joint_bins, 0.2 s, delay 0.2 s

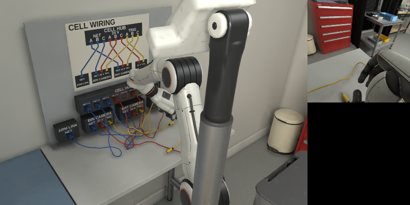R joints 15 23 95 -71 90 128, 566 -326 88, 26 -34 -90, -81 -59 -1, 9, tips 25 45 154, 25 88 157, 9 61 105, -14 57 93, -30 55 84. Torso joints 429. Base. Camera -288 468 772, 69 -55 -47, -62 -79 1

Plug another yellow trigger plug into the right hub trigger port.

128 130 129 128 126 131 16 128 128 128 128 128 128 128 128 128 128 128 128 128 128 128 128 128 128 128
